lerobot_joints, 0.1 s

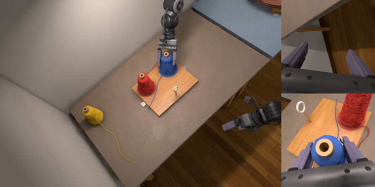R joints 29 81 -78 99 -4 10 -123, 424 -393 112, 53 47 -70, 67 -74 1, 68. L joints -20 5 -21 107 -3 -51 88, 393 66 55, 52 -28 -80, -73 35 -59, 94. Torso joints 519. Base. Camera 734 125 1056, -9 -43 -90, -81 56 -19
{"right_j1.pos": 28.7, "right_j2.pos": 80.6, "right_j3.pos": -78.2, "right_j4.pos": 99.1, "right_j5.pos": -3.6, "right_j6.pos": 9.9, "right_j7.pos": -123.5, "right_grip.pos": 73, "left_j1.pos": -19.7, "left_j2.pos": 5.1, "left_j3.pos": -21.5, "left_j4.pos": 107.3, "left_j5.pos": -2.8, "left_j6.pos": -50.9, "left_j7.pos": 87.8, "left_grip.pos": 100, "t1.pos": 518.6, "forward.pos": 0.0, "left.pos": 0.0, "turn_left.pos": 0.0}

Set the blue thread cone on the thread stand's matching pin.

{"right_j1.pos": 28.7, "right_j2.pos": 80.6, "right_j3.pos": -78.2, "right_j4.pos": 99.2, "right_j5.pos": -3.7, "right_j6.pos": 9.7, "right_j7.pos": -123.4, "right_grip.pos": 100, "left_j1.pos": -19.7, "left_j2.pos": 5.1, "left_j3.pos": -21.5, "left_j4.pos": 107.3, "left_j5.pos": -2.8, "left_j6.pos": -50.9, "left_j7.pos": 87.8, "left_grip.pos": 100, "t1.pos": 518.6, "forward.pos": 0.0, "left.pos": -0.1, "turn_left.pos": 0.0}
